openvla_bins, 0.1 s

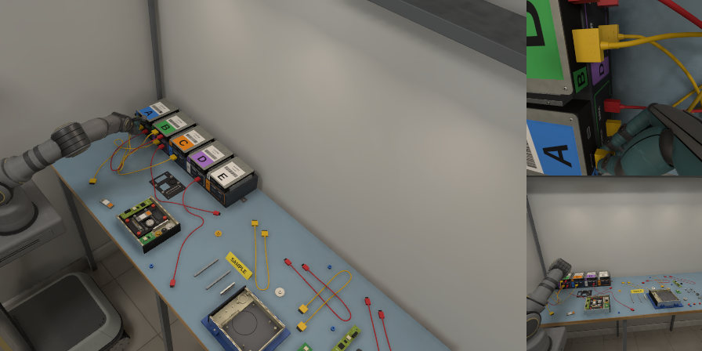R -521 -233 1717, 4 -64 77, -14 75 64, 1, tips 12 31 104, 18 44 106, 3 45 105. Base. Camera 1203, 10 -69 -72

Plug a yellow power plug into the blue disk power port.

128 128 128 128 128 128 0 128 128 128 128 128 128 128 128 128 128 128 128
